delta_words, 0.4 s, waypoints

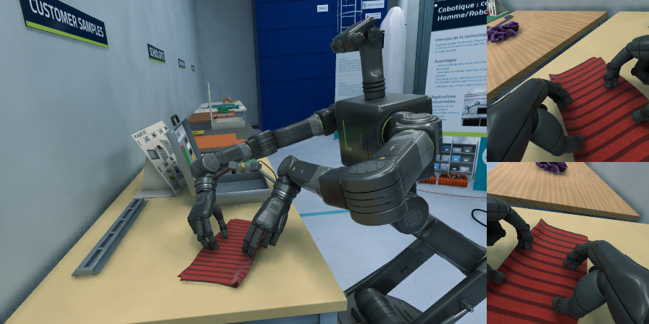R -98 422 756, 33 93 -19, -38 -5 -92, 55, tips 15 12 124, 24 81 125, 7 82 125, -10 41 66, -21 39 60. L -3 422 716, -36 93 10, 38 5 92, 56, tips 15 -12 124, 24 -82 125, 6 -82 125, -10 -41 66, -21 -39 60. Base. Camera 1245, -2 26 96, 100 7 0

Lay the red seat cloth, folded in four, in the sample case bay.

R right 1 down 10 tipaway 0 close 12t500506500i500493500m500494500r500500500l500500500 L down 9 tipaway 0 close 12t500494500i500507500m500506500r500500500l501500500 B500500500
